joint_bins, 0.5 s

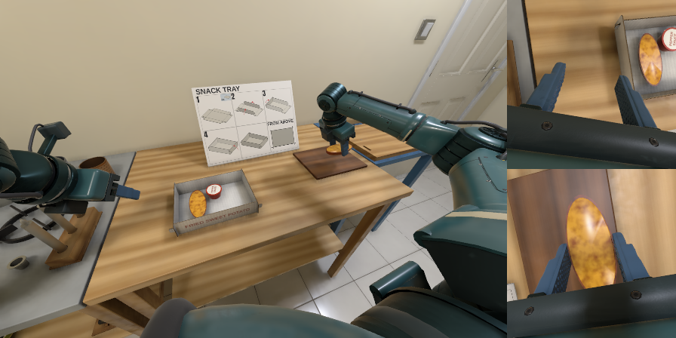R joints 86 66 -79 86 61 -106 106, 477 -522 98, -1 -47 -88, -100 4 -1, 49. L joints 78 50 -63 127 -113 86 48, 461 142 144, 53 -22 -82, -39 -92 0, 60. Torso joints 278. Base. Camera 109 -33 418, 72 -30 -62, -39 -92 0

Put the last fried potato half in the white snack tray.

129 125 125 184 133 133 120 100 127 128 128 128 127 127 128 138 129 128 128 128
